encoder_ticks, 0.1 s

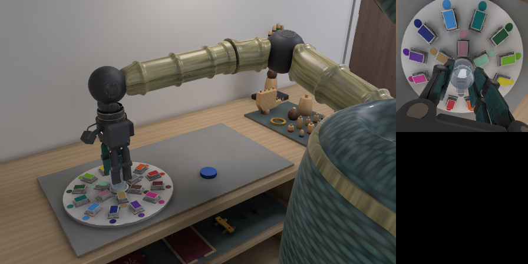R joints 103 6 85 95 103 85 -7, 628 242 77, 0 0 -100, 100 9 0, 39. Torso joints 472. Camera -166 452 578, 78 -44 -44, -49 -87 0
3223,2113,3018,3130,3219,3019,1968,39,472

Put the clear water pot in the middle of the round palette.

3216,2113,3011,3134,3211,3010,1971,36,472
